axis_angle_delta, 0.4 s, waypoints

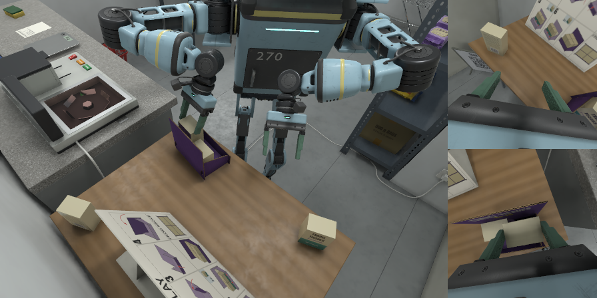R 374 -318 1034, 26 -31 -92, -75 -66 1, 74. L 483 -31 1035, 75 -7 -66, -9 -100 0, 87. Base. Camera 952 -207 1644, -62 0 -79, -3 100 3

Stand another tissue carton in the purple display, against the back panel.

right position: 0.6 -1.2 -3.2; rotation: 0.32 -0.94 0.12 0.2; gripper: 7.2
left position: 0.0 0.0 0.0
